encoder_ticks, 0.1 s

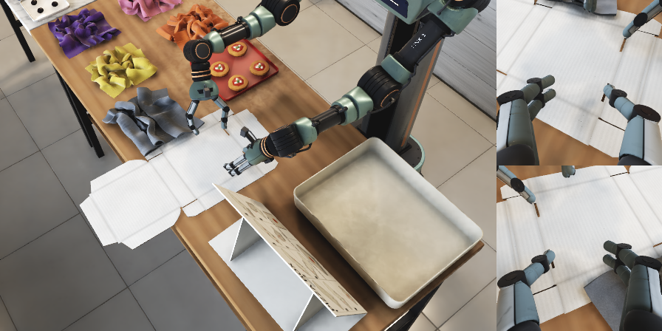R joints 39 0 56 36 -77 15, 684 -98 841, 29 58 -76, 94 -34 10, 73, tips 0 -46 145, 12 44 146, -12 44 146. L joints 39 -5 55 32 -75 17, 684 56 842, 29 -58 -76, -94 -34 -10, 73, tips 0 46 145, 12 -44 147, -12 -44 147. Torso joints 706. Base. Camera 1172 825 2133, -32 -47 -82, -80 59 -3
2493,2043,2681,2459,1175,2221,73,0,-46,145,12,44,146,-12,44,146,2497,1990,2673,2408,1195,2243,73,0,46,145,12,-44,147,-12,-44,147,706,0,0,2048

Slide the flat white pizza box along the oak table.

2509,2044,2645,2463,1191,2209,73,0,-45,145,12,44,146,-12,44,146,2521,1992,2626,2414,1216,2230,73,0,46,145,12,-45,147,-12,-45,147,706,0,0,2048
